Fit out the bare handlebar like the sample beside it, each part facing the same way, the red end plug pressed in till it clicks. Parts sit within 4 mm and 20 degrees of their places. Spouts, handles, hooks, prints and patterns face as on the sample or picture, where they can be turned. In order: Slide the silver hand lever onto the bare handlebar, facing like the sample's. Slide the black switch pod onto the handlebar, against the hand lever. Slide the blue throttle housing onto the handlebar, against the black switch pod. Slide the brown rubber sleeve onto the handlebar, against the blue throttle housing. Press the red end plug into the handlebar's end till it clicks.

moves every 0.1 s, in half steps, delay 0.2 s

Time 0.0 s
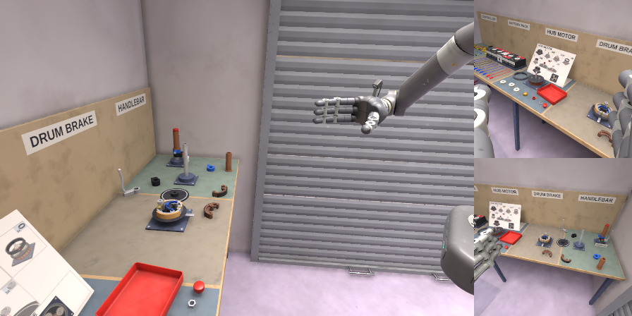C522 R585544441414512451450493586152t500408676i530590678m500590678r470590678e658472400

hold
B504500495
B513500482
B526499466
R499502506 B537498451
B545498441
B549497436
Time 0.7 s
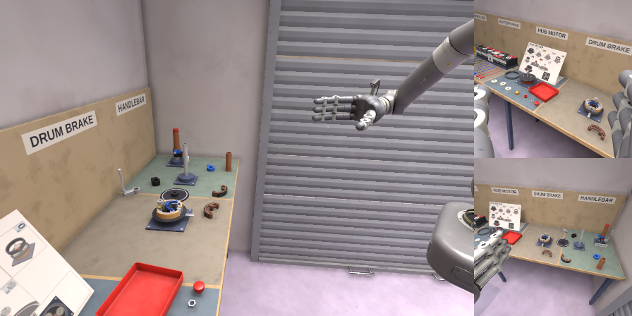C522 R586544456409513460459493591152t500408676i530590678m500590678r470590678e654472408

B550497434
B547497439
B540498448
B530499461
B518499476
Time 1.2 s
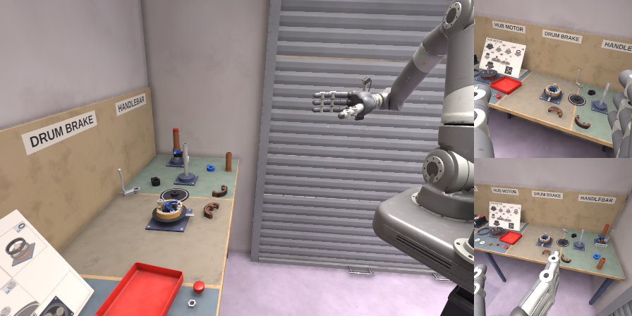C522 R594544494402513482481493598152t500408676i530590678m500590678r470590678e649473431

R499498496 B508500492
B505500506
B511500516
B519500526
R495502505 B526501536
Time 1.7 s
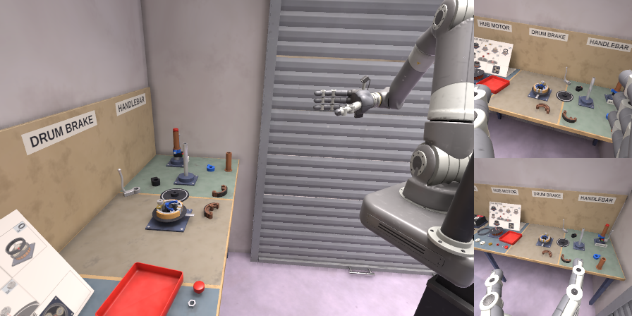C522 R593544500402512484483493598152t500408676i530590678m500590678r470590678e646472437

B533501545
R497500496 B539501551
B544502558
B549503566
R496500499 B553503571
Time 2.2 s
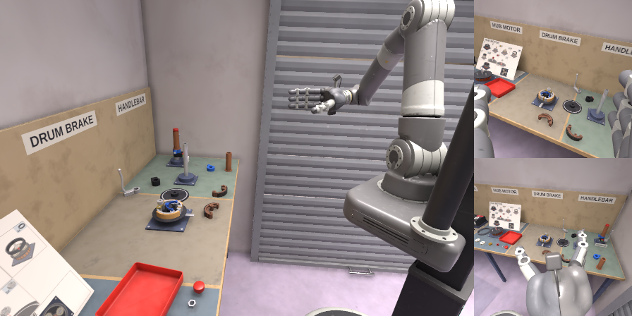C522 R564544505406512467466493594152t500408676i530590678m500590678r470590678e627472451

B556504574
B558504578
B559504578
B560505579
B560505579
